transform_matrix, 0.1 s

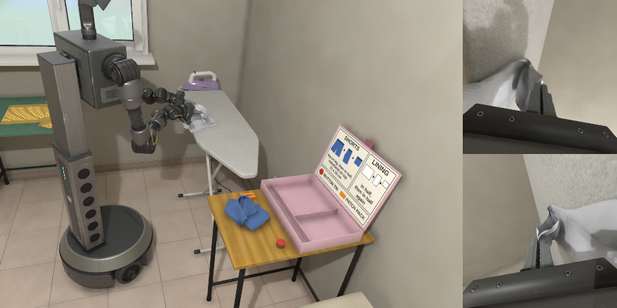R 595 -165 165, 96 -8 -26, -25 13 -96, 3. L 630 -64 177, 80 -54 -28, 25 -13 96, 2. Base. Camera -648 -1543 1049, 64 56 -53, 70 -71 9
right matrix: -0.114 -0.253 0.961 0.595 -0.988 0.131 -0.083 -0.165 -0.105 -0.959 -0.265 0.165; gripper: 0.003
left matrix: 0.551 0.251 0.796 0.630 0.834 -0.127 -0.537 -0.064 -0.034 0.960 -0.280 0.177; gripper: 0.002
base: 0.000 0.000 0.000

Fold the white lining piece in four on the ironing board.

right matrix: -0.118 -0.284 0.952 0.580 -0.986 0.143 -0.080 -0.158 -0.113 -0.948 -0.297 0.157; gripper: 0.006
left matrix: 0.550 0.279 0.787 0.615 0.834 -0.148 -0.531 -0.057 -0.032 0.949 -0.314 0.167; gripper: 0.000
